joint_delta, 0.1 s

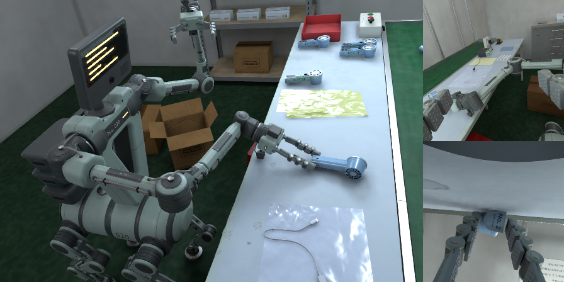R joints 85 7 -89 85 -163 87 96, 741 54 25, 92 -14 -38, 20 97 12, 38. L joints 43 56 36 121 -51 89 5, 333 256 330, 39 -91 -13, -91 -40 6, 116. Torso joints 141. Camera 819 -793 745, -34 73 -59, 94 32 -15

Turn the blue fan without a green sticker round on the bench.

R500499501499502501499507
